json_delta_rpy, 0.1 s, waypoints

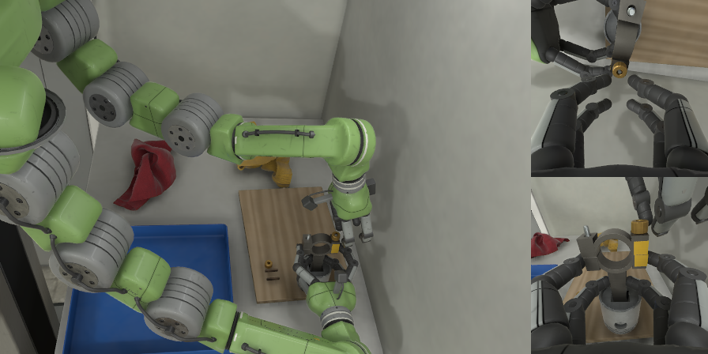R 583 -128 121, 6 99 -9, 100 -6 0, 67, tips 18 -45 146, 18 37 146, -18 14 145, -18 -19 147. L 635 -122 190, 25 1 -97, -7 100 0, 20, tips 18 18 147, 18 -18 146, -18 -18 146, -18 18 146. Base. Camera 275 -760 1011, 18 69 -71, 98 -15 10

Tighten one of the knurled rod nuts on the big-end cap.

{"right": {"position": {"x": -0.9, "y": -0.8, "z": -3.6}, "rotation": {"roll": -0.1, "pitch": -0.5, "yaw": 0.0}, "grip": 0.41, "thumb": {"thumb_x": 0.5, "thumb_y": 31.9, "thumb_z": -6.9}, "index": {"index_x": 0.0, "index_y": -39.7, "index_z": -13.2}, "middle": {"middle_x": 0.0, "middle_y": -34.2, "middle_z": -21.0}, "ring": {"ring_x": 0.0, "ring_y": 39.7, "ring_z": -23.2}}, "left": {"position": {"x": -5.7, "y": 2.7, "z": -2.2}, "rotation": {"roll": -0.2, "pitch": 4.7, "yaw": 11.5}, "thumb": {"thumb_x": 0.0, "thumb_y": 0.5, "thumb_z": 0.1}, "index": {"index_x": 0.0, "index_y": -0.4, "index_z": 0.1}, "middle": {"middle_x": 0.0, "middle_y": 0.7, "middle_z": 0.0}, "ring": {"ring_x": 0.0, "ring_y": -0.5, "ring_z": -0.1}}, "base": {"forward": 0.0, "left": 0.1, "turn_left": 0.0}}
